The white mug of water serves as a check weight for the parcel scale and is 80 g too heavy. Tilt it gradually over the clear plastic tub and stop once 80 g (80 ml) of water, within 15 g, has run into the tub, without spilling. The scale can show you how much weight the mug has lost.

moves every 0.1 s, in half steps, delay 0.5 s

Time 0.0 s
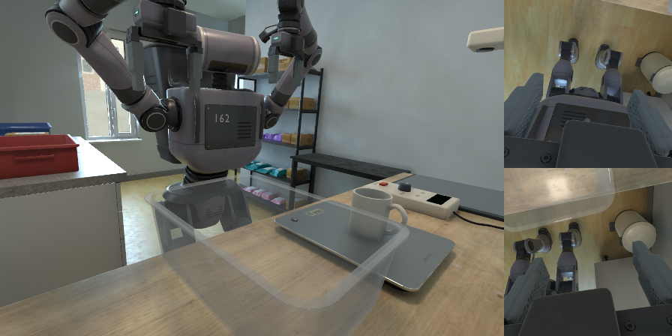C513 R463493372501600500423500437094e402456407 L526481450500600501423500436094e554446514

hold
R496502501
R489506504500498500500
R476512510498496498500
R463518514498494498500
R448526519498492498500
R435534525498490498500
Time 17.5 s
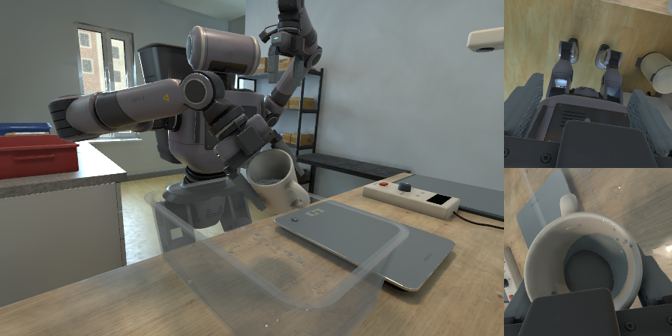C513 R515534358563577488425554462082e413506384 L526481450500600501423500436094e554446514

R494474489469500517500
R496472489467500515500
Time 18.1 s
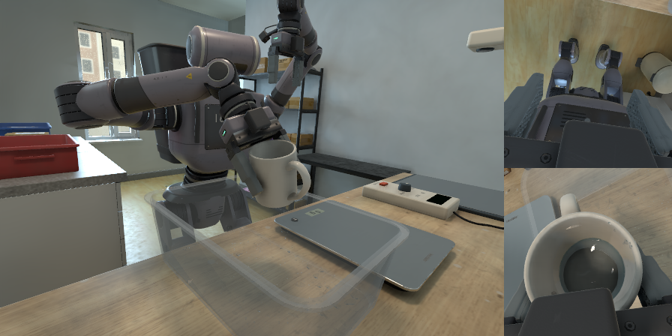C513 R513527355548578459418522447082e417500384 L526481450500600501423500436094e554446514

R577492534493500503500
R588496542
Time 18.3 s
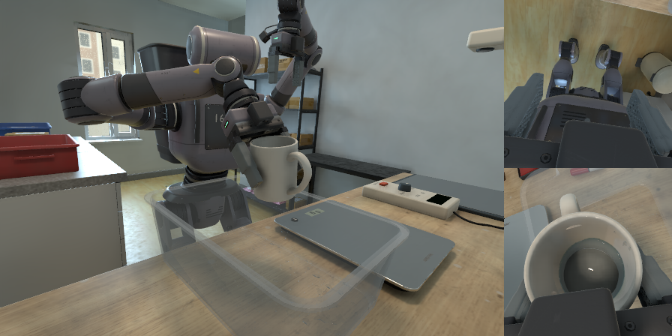C513 R514525354544574449417511445082e419497384 L526481450500600501423500436094e554446514

R594498543
R596498545e596488533
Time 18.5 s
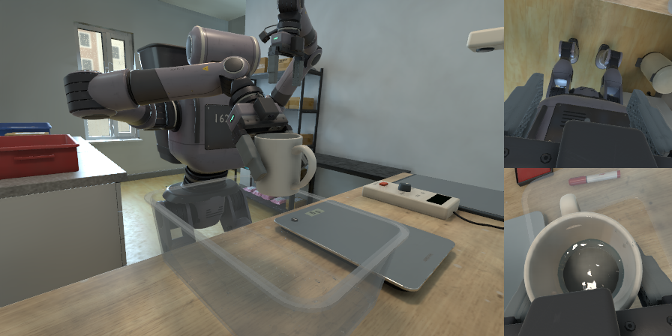C513 R517523355540572444417503444082e424495385 L526481450500600501423500436094e554446514

R596498545498500498500
R596498545
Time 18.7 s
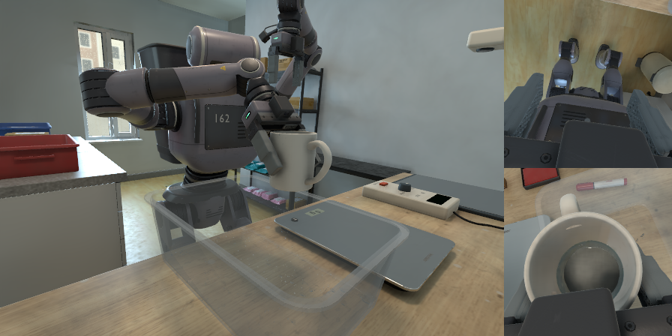C513 R526522358539571442417500444082e433494386 L526481450500600501423500436094e554446514

R592502544
R581518538
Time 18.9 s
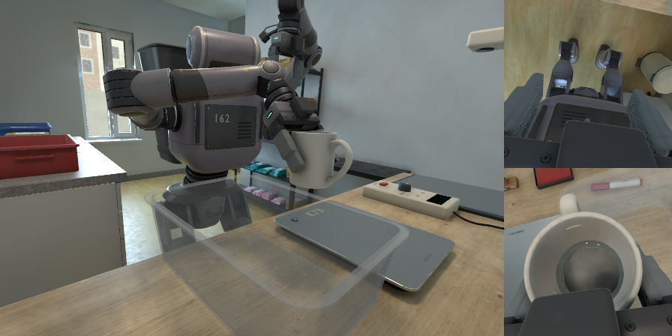C513 R536522363539571442417500444082e444494388 L526481450500600501423500436094e554446514

R568538532
R549558523e545526534
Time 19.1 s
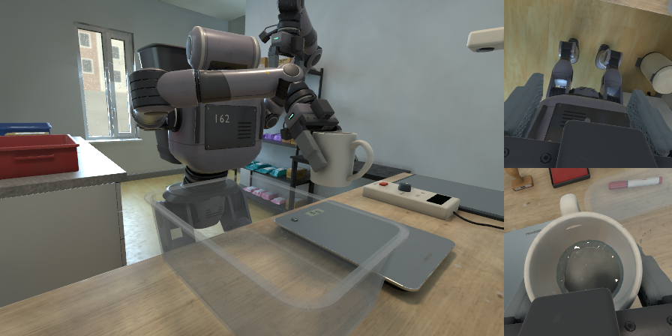C513 R547522368539571441417500444082e454492393 L526481450500600501423500436094e554446514

R532574514e529532521
R517582507e518538511
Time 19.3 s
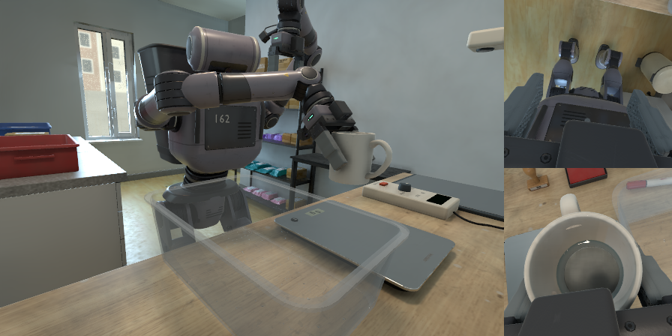C513 R557523373539571441417500444082e464493399 L526481450500600501423500436094e554446514

R510582504
R506570503
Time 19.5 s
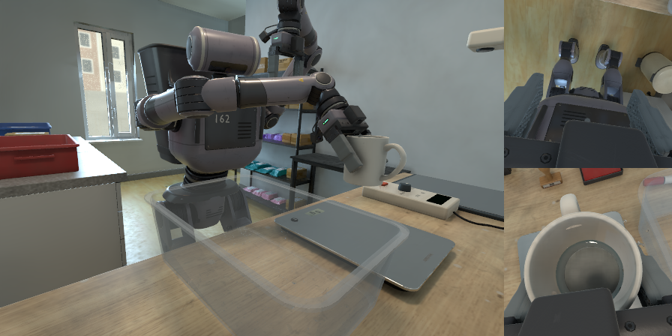C513 R565527376539571441417500444082e472496404 L526481450500600501423500436094e554446514

R502556502
R500540502
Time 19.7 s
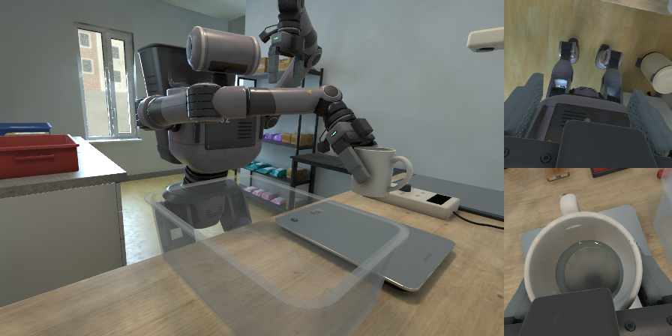C513 R569535378539571441417500444082e475499407 L526481450500600501423500436094e554446514

R500526502
R500514502
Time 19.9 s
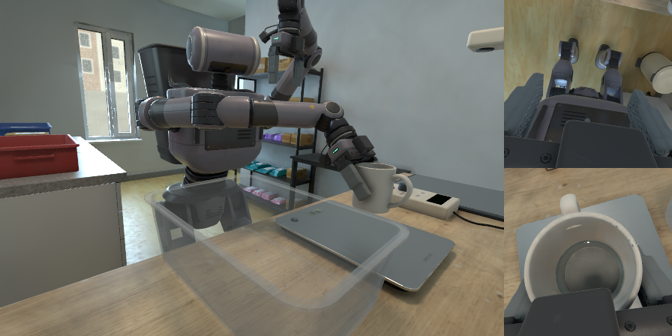C513 R570545378540571441417500444082e477504408 L526481450500600501423500436094e554447514

R500506502
hold
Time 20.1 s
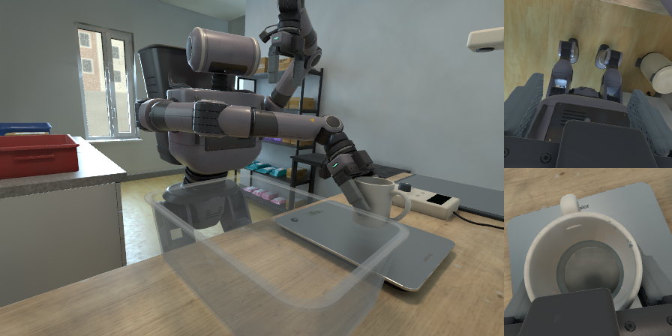C513 R571552379540571441417500444082e477508408 L526481450500600501423500436094e554446514

hold
hold
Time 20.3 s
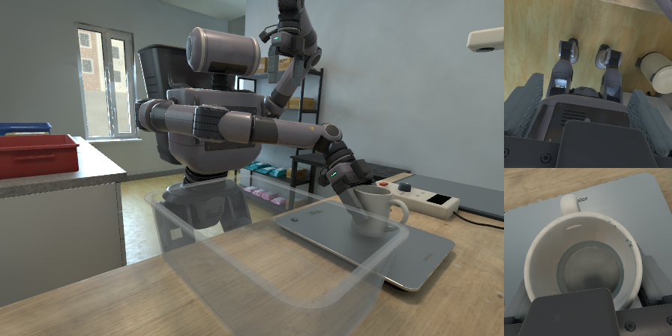C513 R571555379540571441417500444082e477509409 L526481450500600501423500436094e554446514

hold
R500498500
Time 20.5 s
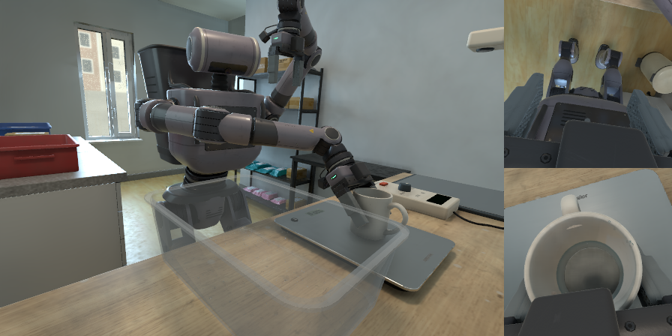C513 R571555379540570441417500444082e477510409 L526481450500600501423500436094e554446514

hold
hold
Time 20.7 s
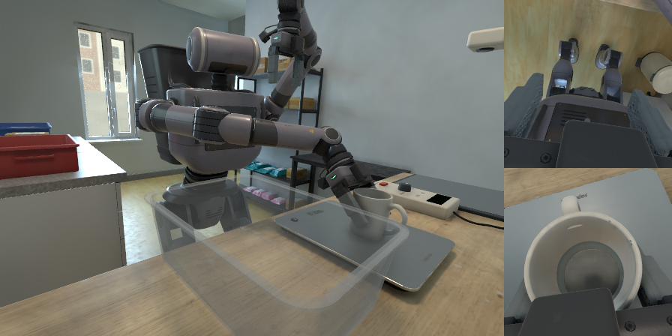C513 R571556379540571441417500444082e477510409 L526481450500600501423500436094e554446514

hold
hold
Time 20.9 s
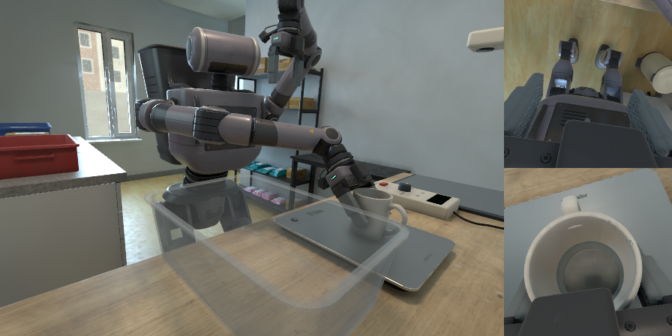C513 R571556379540571441417500444082e477510409 L526481450500600501423500436094e554446514

hold
hold
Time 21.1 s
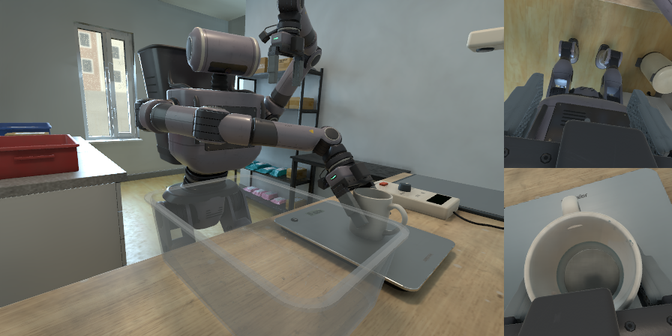C513 R571556379540571441417500444082e477510409 L526481450500600501423500436094e554446514

hold
hold
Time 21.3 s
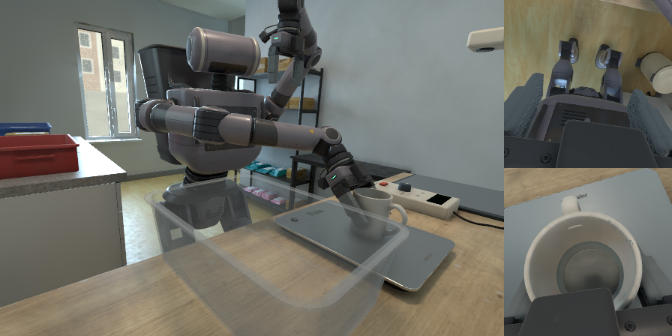C513 R571556379540571441417500444082e477510409 L526481450500600501423500436094e554446514

R500500500500500500512
hold
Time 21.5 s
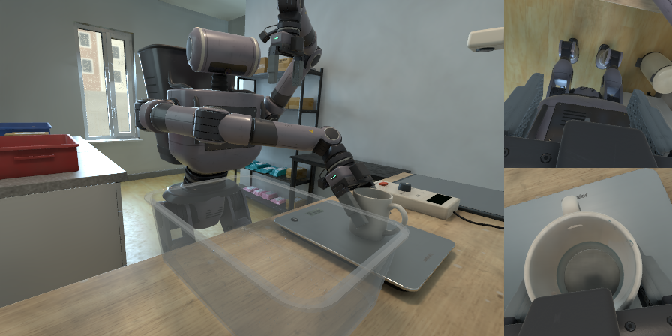C513 R571556379540571441417500444082e477510409 L526481450500600501423500436094e554446514

hold
hold
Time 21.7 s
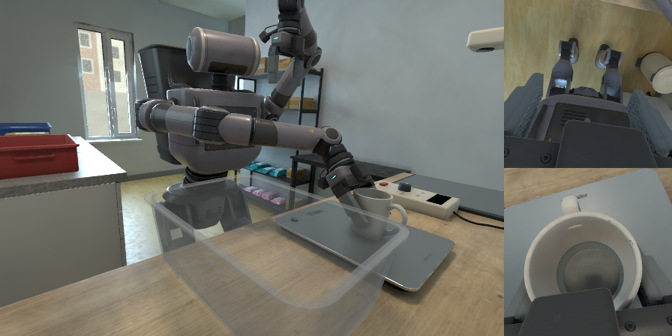C513 R571556379540571441417500444082e477510409 L526481450500600501423500436094e554446514

R497498504
R493494507
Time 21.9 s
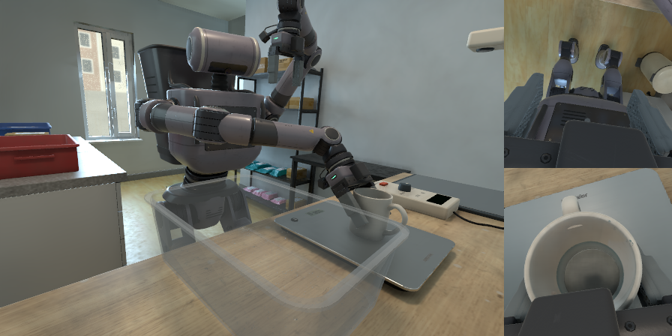C513 R571556379540571441417500444082e477510409 L526481450500600501423500436094e554446514

R487482516
R481468527502500502500
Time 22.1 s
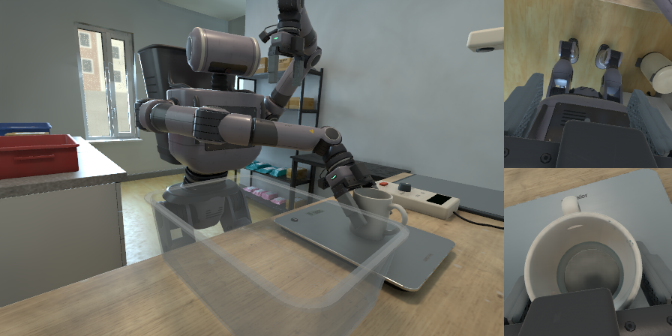C513 R571556379540571441417500444094e477510409 L526481450500600501423500436094e554446514

R473454538507500505500
R466444547513500508500
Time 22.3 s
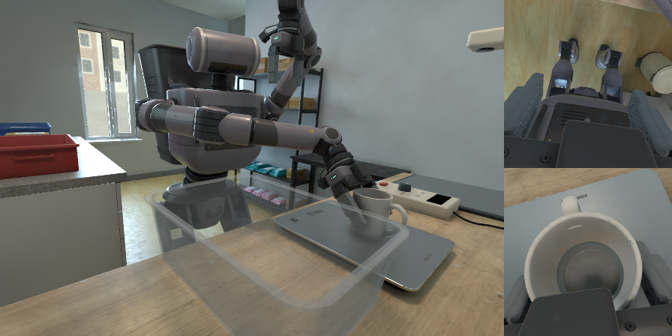C513 R571555379540571441417500444094e477510408 L526481450500600501423500436094e554446514

R460432546516500511500
R453426535522500516500e480452488
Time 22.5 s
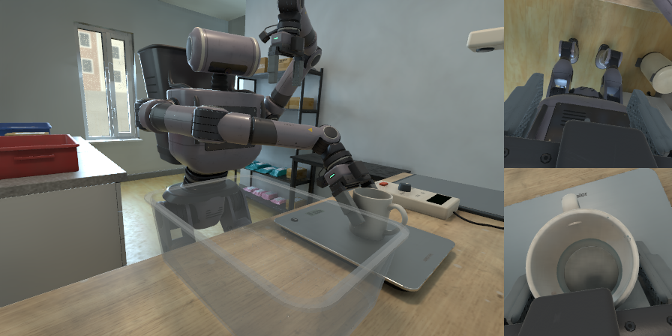C513 R569554381540571441417500444094e476509407 L526481450500600501423500436094e554446514

R452426522522500516500e479452490
R456428509518500513500e481458493
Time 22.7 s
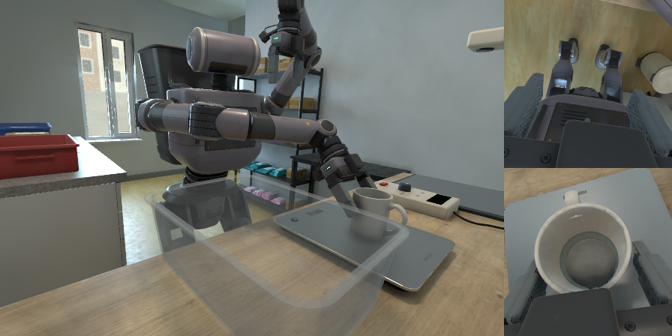C513 R567549385538573443417500444094e474506405 L526481450500600501423500436094e554446514

R465442500514500511500
R476460498511502508500
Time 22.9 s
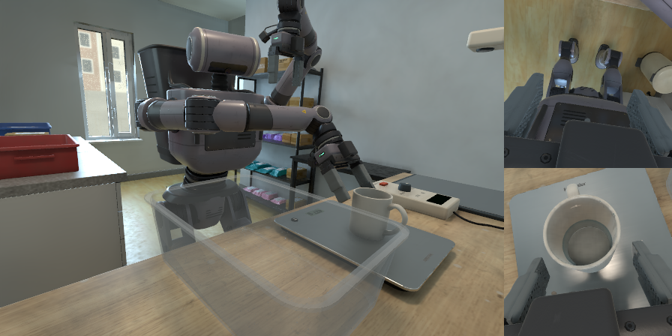C513 R562541390536577447417500444094e472501404 L526481450500600501423500436094e554446514

R486480498
R494492499502500502500
